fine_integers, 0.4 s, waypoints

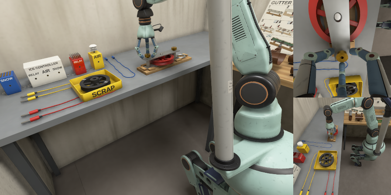R 480 186 891, 0 0 -100, -89 46 0, 45, tips 0 -31 147, 26 15 146, -27 15 147. Base. Camera -332 548 1180, 78 -32 -53, -42 -90 -8
47966,18647,89088,16278,-26818,-12,4485,0,-3065,14681,2593,1484,14650,-2676,1513,14699,0,0,0

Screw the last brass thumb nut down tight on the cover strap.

47956,18654,89128,24393,-19729,-79,2879,0,-2119,14684,1951,1157,14655,-1856,1027,14707,-13,-1,0
